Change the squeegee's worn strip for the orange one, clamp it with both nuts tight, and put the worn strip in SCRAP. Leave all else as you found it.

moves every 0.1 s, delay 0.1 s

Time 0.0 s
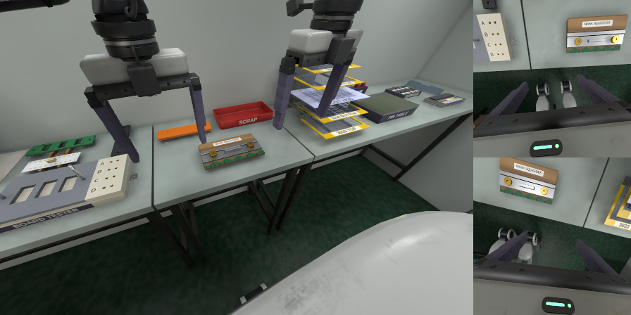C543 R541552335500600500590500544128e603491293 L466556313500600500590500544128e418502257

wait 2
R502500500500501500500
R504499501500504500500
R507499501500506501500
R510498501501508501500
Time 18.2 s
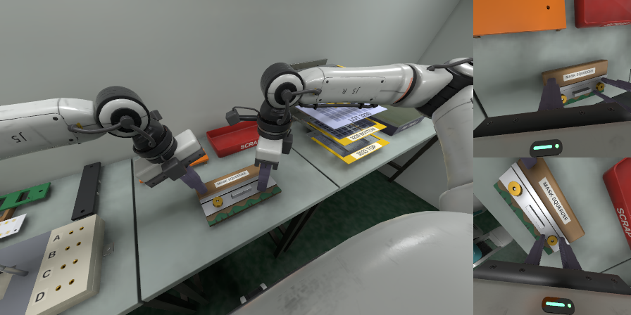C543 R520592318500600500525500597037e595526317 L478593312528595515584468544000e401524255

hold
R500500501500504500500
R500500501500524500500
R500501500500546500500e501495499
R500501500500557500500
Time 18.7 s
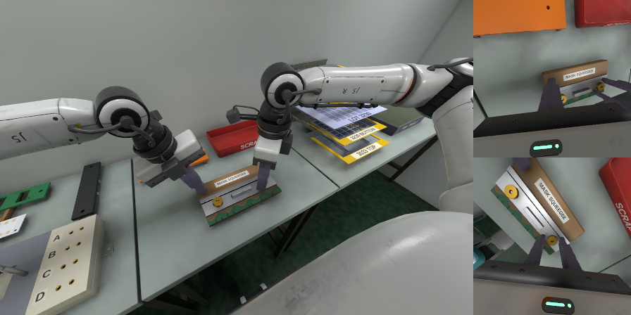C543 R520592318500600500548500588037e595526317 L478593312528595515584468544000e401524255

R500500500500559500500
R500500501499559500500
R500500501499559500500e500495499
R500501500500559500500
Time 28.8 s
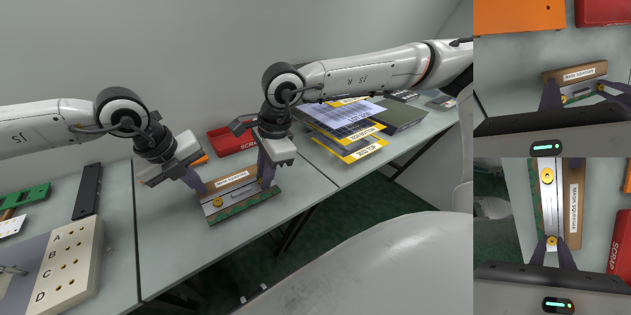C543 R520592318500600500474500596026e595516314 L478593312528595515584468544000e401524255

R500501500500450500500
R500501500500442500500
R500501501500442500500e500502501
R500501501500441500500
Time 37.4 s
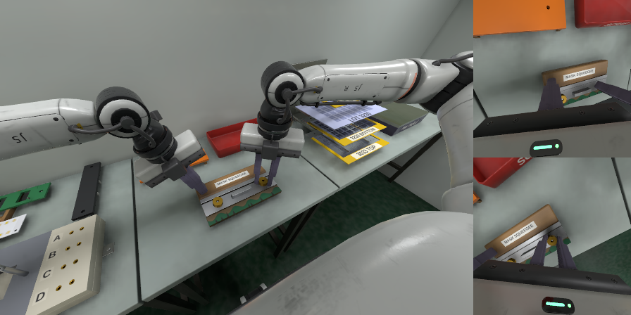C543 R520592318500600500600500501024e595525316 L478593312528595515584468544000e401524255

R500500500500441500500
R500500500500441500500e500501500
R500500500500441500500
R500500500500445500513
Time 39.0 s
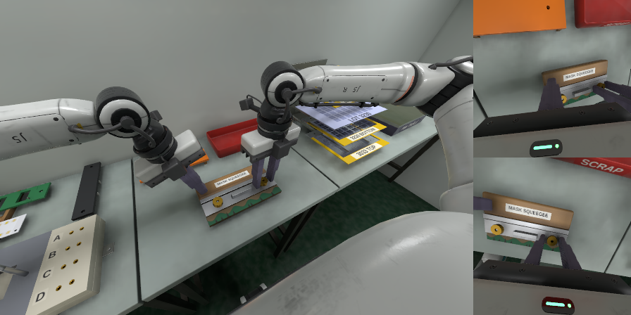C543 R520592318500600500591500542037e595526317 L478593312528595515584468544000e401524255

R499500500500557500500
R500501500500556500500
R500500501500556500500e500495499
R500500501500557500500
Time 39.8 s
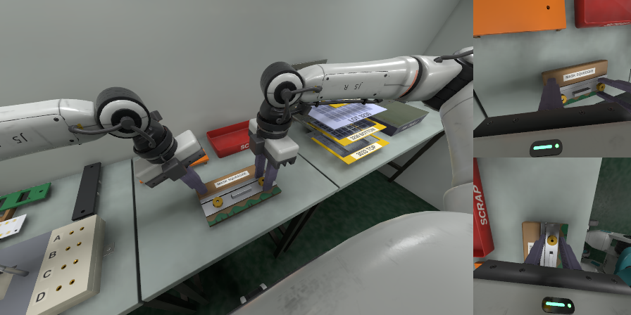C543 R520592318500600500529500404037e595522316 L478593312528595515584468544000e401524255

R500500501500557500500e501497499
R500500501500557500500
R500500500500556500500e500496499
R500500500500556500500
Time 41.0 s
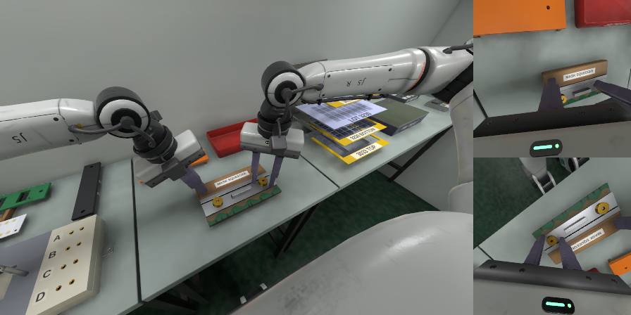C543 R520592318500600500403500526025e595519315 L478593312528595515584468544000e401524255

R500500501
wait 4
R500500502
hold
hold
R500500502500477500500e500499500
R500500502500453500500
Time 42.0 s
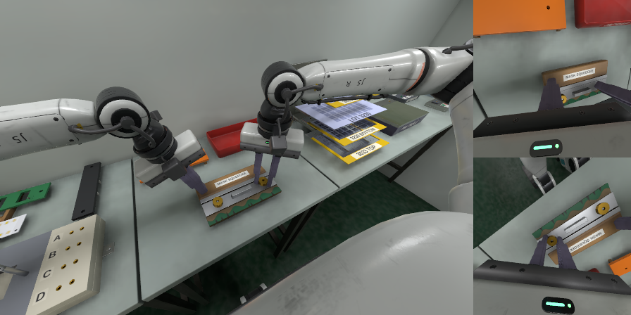C543 R520592318500600500402500521024e595519315 L478593312528595515584468544000e401524255

R500500502500445500500
R500500501500444500500e502502500
R499500501500444501500
R499500501500444501500
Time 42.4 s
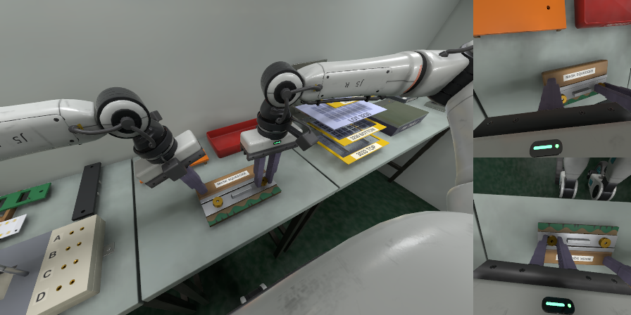C543 R520592318500600500418500443024e595520315 L478593312528595515584468544000e401524255

R499500501500444501500
R499500501500444501500e500502500
R499500501500444501500
R499500501500444500500
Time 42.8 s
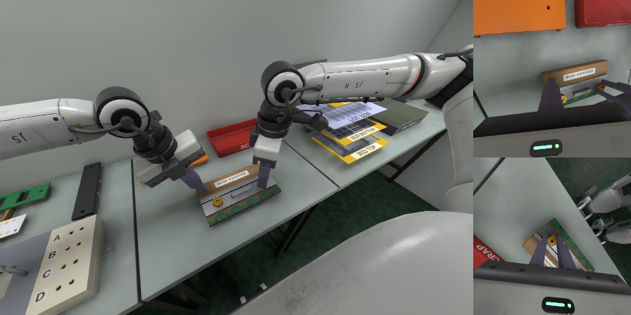C543 R520592318500600500477500403024e595521316 L478593312528595515584468544000e401524255

R499500500500445500500
R499500500500445501500e501503500
R499500500500444501500
R499500500500444500500
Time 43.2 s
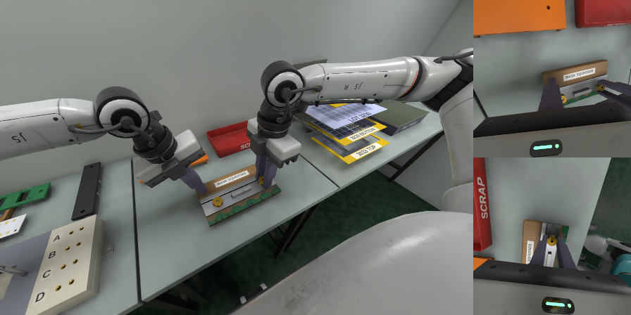C543 R520592318500600500557500418024e595523316 L478593312528595515584468544000e401524255

R499500500500444500500e501501500
R500500500500444500500
R500500500499445500500
R500500500499445500500
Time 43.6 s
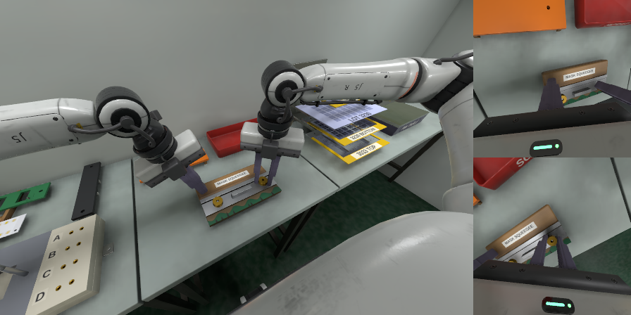C543 R520591318500600500600500498024e595525316 L478593312528595515584468544000e401524255

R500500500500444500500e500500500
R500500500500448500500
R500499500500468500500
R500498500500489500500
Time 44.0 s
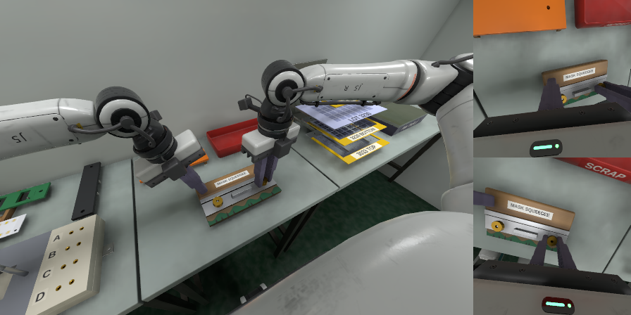C543 R520591318500600500577500564024e596525316 L478593312528595515584468544000e401524255

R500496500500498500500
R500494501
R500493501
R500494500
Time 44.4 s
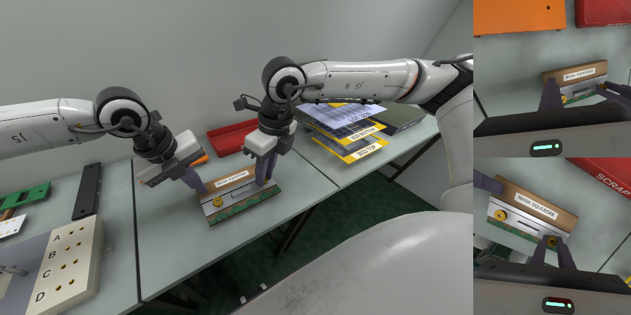C543 R520590318500600500570500571024e596525316 L478593312528595515584468544000e401524255

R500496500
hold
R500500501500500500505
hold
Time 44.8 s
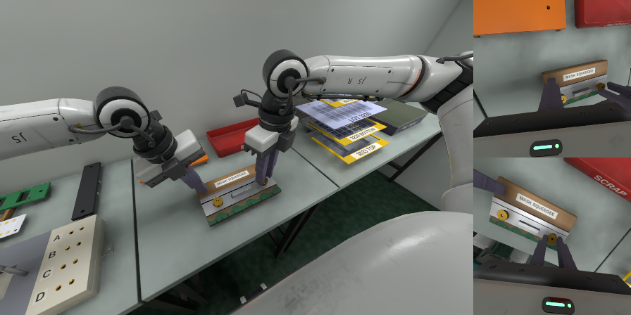C543 R520588318500600500570500571025e596524316 L478593312528595515584468544000e401524255

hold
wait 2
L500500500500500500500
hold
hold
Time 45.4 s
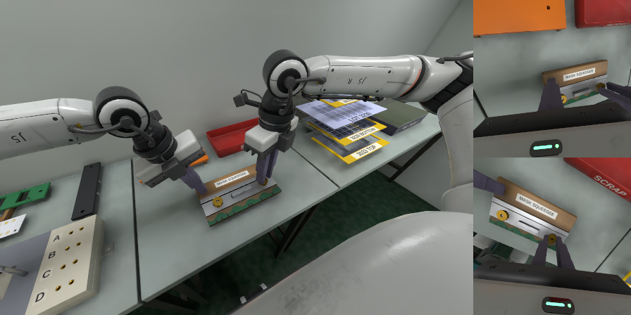C543 R520588318500600500570500571020e596524316 L478592312528595515584468545000e401524255

hold
hold
R500500500500500500517
hold
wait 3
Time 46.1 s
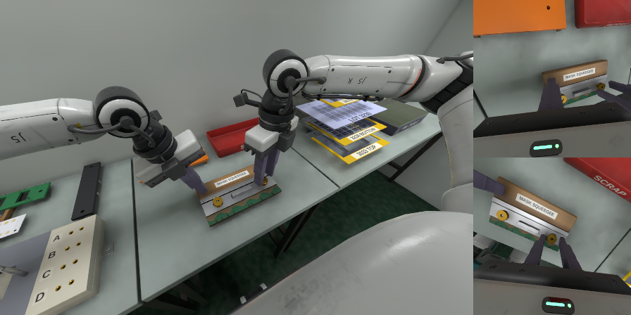C543 R520588318500600500570500571037e596524316 L478593312528595515584468544000e401524255

R500501500500514500500
R500503500500535500500
R500505500500549500500
R500505500500554500500e500496499
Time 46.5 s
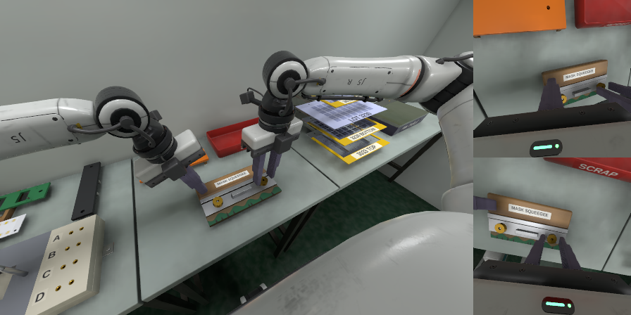C543 R520588318500600500590500544037e596524316 L478593312528595515584468544000e401524255

R500505499500556500500
R499505499500556500500
R500505500499553500500
R500504500500548500463e499498500
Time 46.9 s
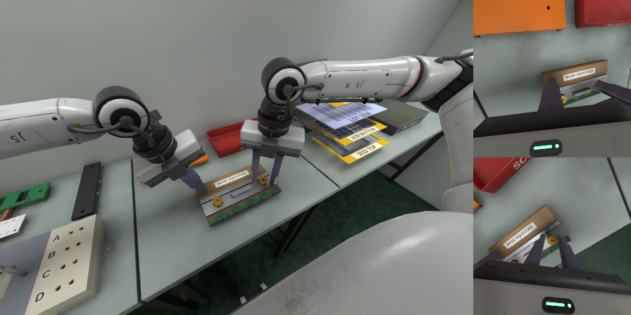C543 R520591318500600500589500454037e595524316 L478592312528595515584468544000e401524255

R500503500500533500500e500496499
R500501500500514500500
hold
hold
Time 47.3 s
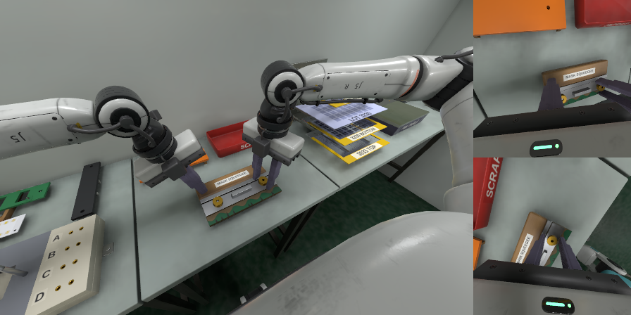C543 R520592318500600500571500430025e595522316 L478592312528595515584468544000e401524255

hold
R500500500500500500500
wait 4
R500500499
hold
hold
R500500499500478500500 L500503500
R500500499500456500500 L500505500
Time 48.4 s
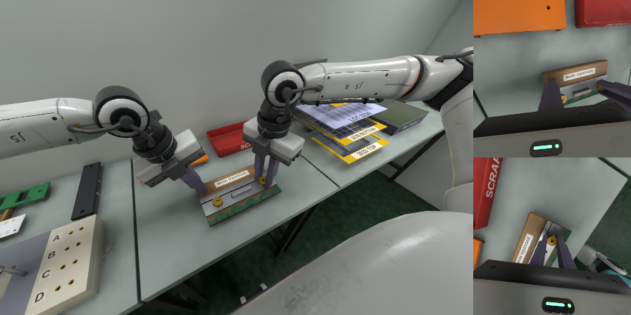C543 R520592318500600500574500433024e595522316 L478592312528595515584468544000e401524255

R500500499500447500500
R500500500500446500500e500500500
R500500500500447500500
R500500501500447500500
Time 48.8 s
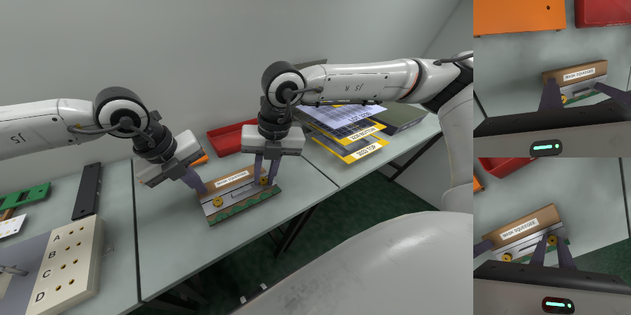C543 R520592318500600500599500512025e596524316 L478593312528595515584468544000e401524255

R500500501500446500500
R499500500500450500500
R498499500500469500500
R497497499499488500500
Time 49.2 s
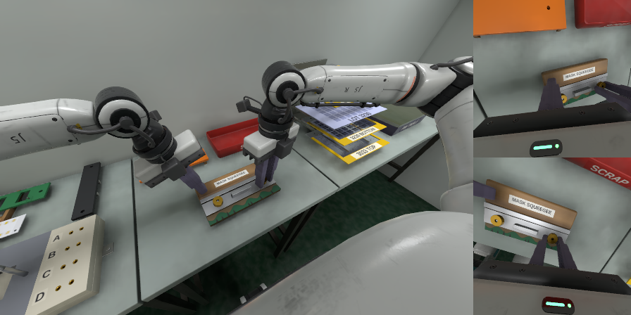C543 R521592318500600500572499570024e596526316 L478593312528595515584468545000e401524255

R497494499
R497491500
R497490500
R497490500e502492498
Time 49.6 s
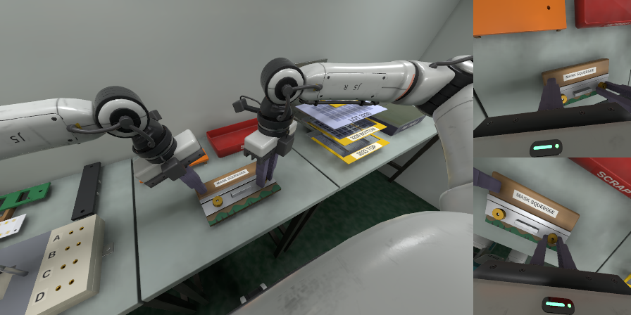C543 R521590318501600500570499572024e595526317 L478593312528595515584468544000e401524255

Re502493498
hold
hold
hold
R506495504500502500500 L501500500
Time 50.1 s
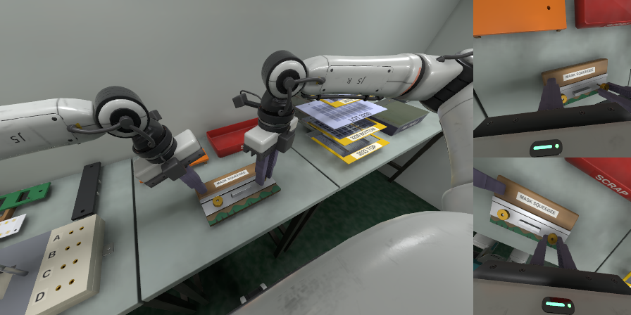C543 R520588318500600500570500571024e595523316 L478592312528595515584468544000e401524255

R514492508500505500500 L501494500
R527493516500509500500 L502481499500503502500
R537498522500513500500 L504472496501509504540
R541506524500515500500 L511472491501522510540
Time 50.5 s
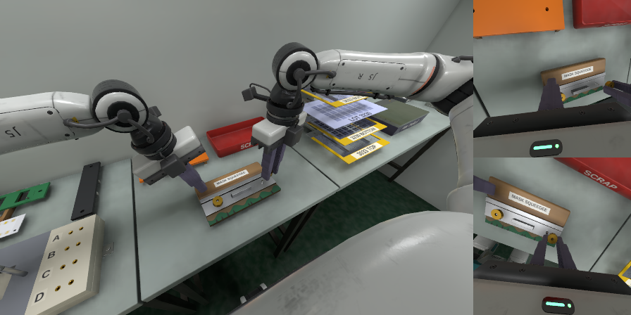C543 R529585323500600500577500564024e605526310 L479587311527595514586470541000e403520255

R538513522501514499500 L516478486501535516540
R529520516501510499500 L519486482499542518540
R518524509500506499500 L519494482497543517540e543486518
R508522504 L514499487497533512521
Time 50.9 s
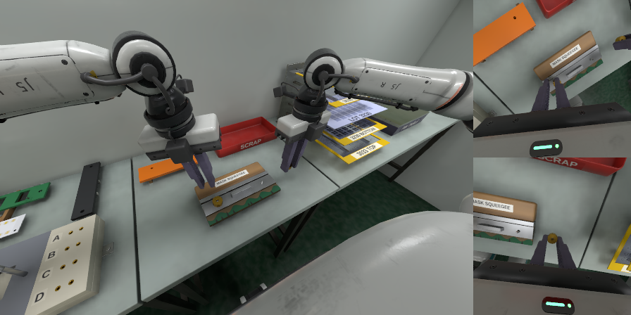C543 R543592331500600500587500549024e613531304 L486579305509599504599491491036e418513263

R502517502 L508500492498519507500
R499512500 L503500496499508503500
R499507500501500500522 L501500499499503501500
R500503500
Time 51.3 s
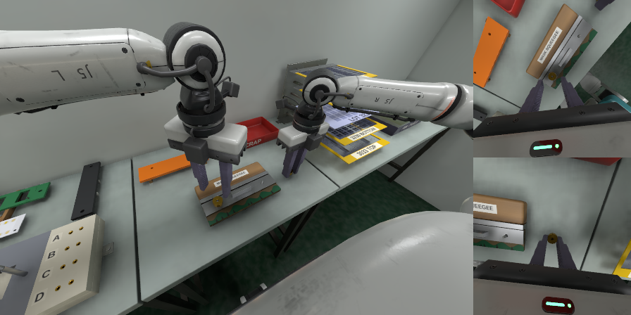C543 R544599331501600500588500548024e613533304 L489579302500600500594500466046e424512265

R500501500500500501500
hold
hold
hold
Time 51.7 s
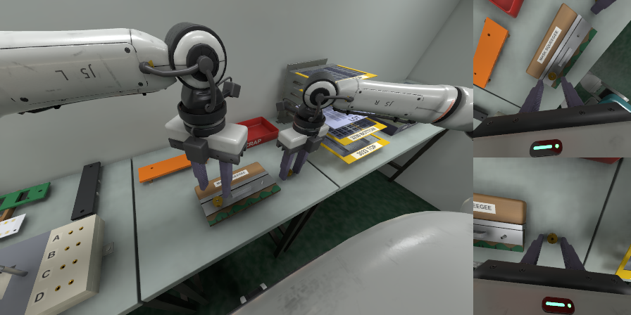C543 R544599331500600500588500548046e614533303 L489579302500600500594500465046e424512265

R500495500 L500505500500498500500
R499488500 L500509500501497500500
R497478501 L500512500
R493472500499500502500e495488503 L500513500
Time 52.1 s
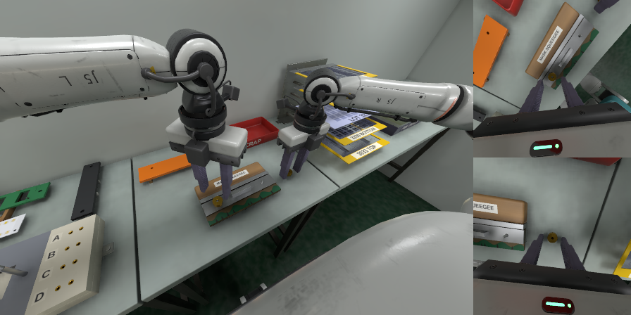C543 R544596332500600500588500548046e613532304 L489581302500600500595500468046e424513265

R480471501496500506500e492489507 L500510500
R467475502494500510460e486491512 L500506500
R456485503492500513460
R452493504492500515460
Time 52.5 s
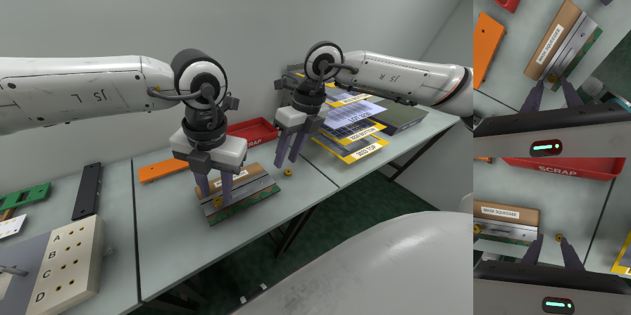C543 R533585332489599494587513548046e608528308 L489585302500600500595500468046e423515265

R460503503494500512460
R472509502496500509500
R485509501
R495507500499500502500
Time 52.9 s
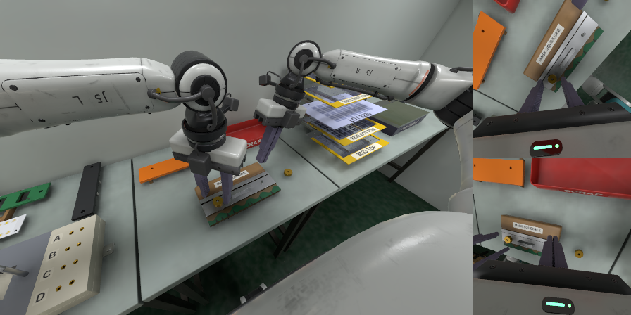C543 R518585333474596485584529546002e604529312 L489585302500600500595500468046e423515265

R499504500500500501500
hold
R501500500
hold
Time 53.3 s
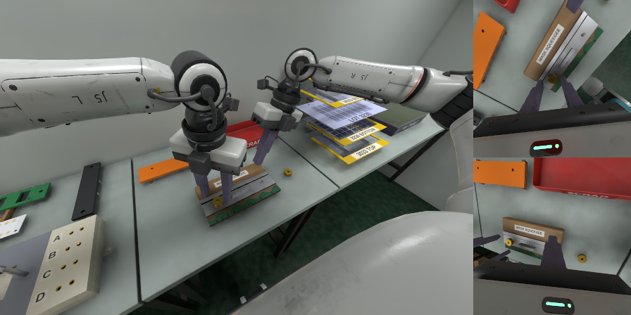C543 R517587333472595485583532546000e604530312 L489585302500600500595500468046e423515265

hold
hold
R501505500 L501505500500501500500
R501510501 L501510501499502500500
R501514501 L501514501
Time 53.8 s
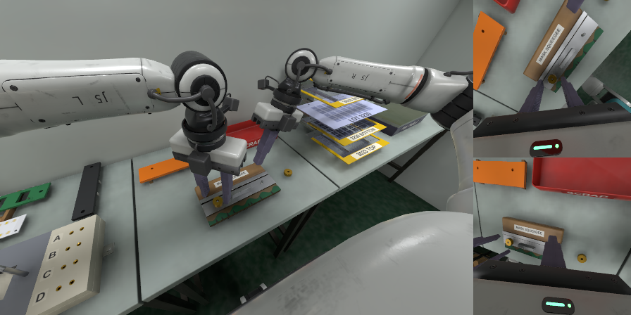C543 R517588333472595485583531546000e604530312 L489586302500600500594500467046e423515266

R500514501 L501516500
R500510500 L500513499
R500505500 L500507500
R500505500 L500503500
